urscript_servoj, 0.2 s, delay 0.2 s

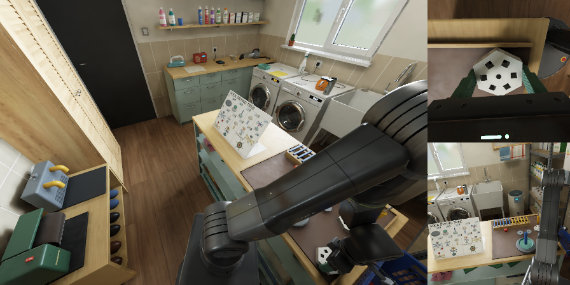R joints 78 44 107 0 29 61, 77 -397 25, 0 1 -100, -65 76 0, 75. Torso joints 524. Base. Camera -88 8 712, 73 10 -68, 13 -99 0
servoj([1.3630, 0.7663, 1.8727, 0.0060, 0.5070, 1.0715])
rq_move(80)
set_torso([0.524])
set_base([0.000, 0.000, 0.0000])

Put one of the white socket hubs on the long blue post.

servoj([1.2885, 0.5538, 1.8803, 0.0046, 0.7075, 1.0546])
rq_move(102)
set_base([0.000, 0.000, 0.0004])
